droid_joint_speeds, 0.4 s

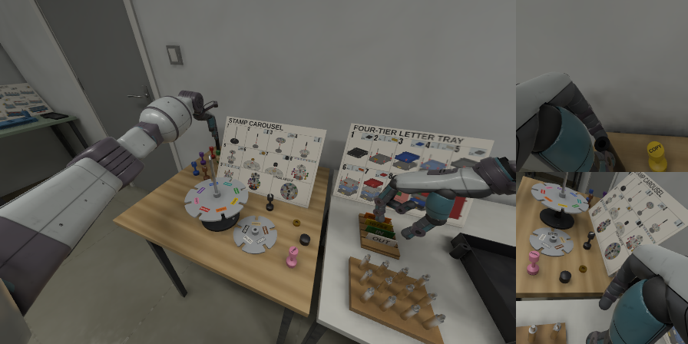R joints 117 64 -73 120 102 -63 -3, 622 -163 168, -13 8 -99, 50 86 0, 20, tips 21 30 153, 22 86 155, 9 55 92. L joints 109 44 -50 43 56 -62 27, 1017 608 108, 10 -18 -98, -87 -49 0, 4, tips 22 -40 152, 24 -75 155, 9 -54 87. Torso joints 292. Base. Head 22 35. Camera 256 34 498, 76 31 -57, 38 -92 0

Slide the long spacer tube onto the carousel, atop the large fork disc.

[0.00, 0.00, 0.00, 0.00, 0.00, 0.00, 0.00, 0.83, 0.000, 0.000, 0.000, 0.000, 0.000, 0.000, 0.000, 0.000, 0.000, 0.11, 0.21, 0.00, 0.30, 0.19, -0.25, -0.16, 1.00, -0.001, 0.005, 0.004, -0.002, -0.003, 0.004, 0.000, -0.001, -0.013, -0.001, 0.000, 0.000, 0.000, 0.00, 0.00]
